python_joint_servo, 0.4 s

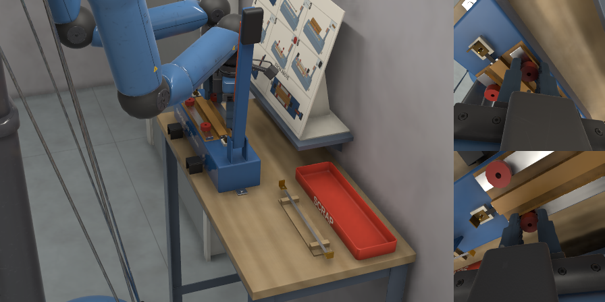R joints -29 7 92 0 -99 -124, 430 -23 97, 0 1 -100, 46 89 0, 23. L joints -17 5 94 0 -99 49, 453 105 97, 0 0 -100, 54 -84 0, 23. Torso joints 819. Base. Camera -326 -1362 974, 41 74 -53, 88 -48 0
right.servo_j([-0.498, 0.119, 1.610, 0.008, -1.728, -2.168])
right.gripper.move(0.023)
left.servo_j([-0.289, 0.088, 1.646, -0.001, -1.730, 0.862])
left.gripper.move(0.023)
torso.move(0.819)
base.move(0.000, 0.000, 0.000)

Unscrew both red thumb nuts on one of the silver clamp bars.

right.servo_j([-0.498, 0.121, 1.607, 0.007, -1.729, -2.094])
right.gripper.move(0.038)
left.servo_j([-0.290, 0.088, 1.645, 0.001, -1.730, 0.788])
left.gripper.move(0.038)
